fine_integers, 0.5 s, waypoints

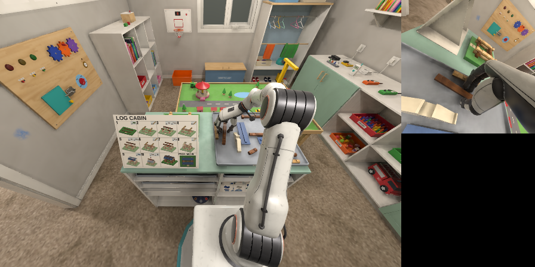R 646 -7 31, 0 0 -100, 17 99 0, 29, tips 21 41 176, 34 92 178, 9 91 178, -14 57 94, -31 56 84. Base. Head 0 48. Camera 21 156 692, 67 0 -74, 0 -100 0
64556,-732,3102,2657,31283,13,2859,2143,4150,17645,3351,9195,17773,891,9083,17773,-1384,5736,9389,-3056,5575,8432,0,0,0,8,8366

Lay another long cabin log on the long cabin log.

64530,-739,3027,2659,31313,74,2025,2154,4425,17654,3352,8415,17778,894,8787,17804,-1400,5737,9425,-3026,5583,8501,-30,-24,1,-13,8361
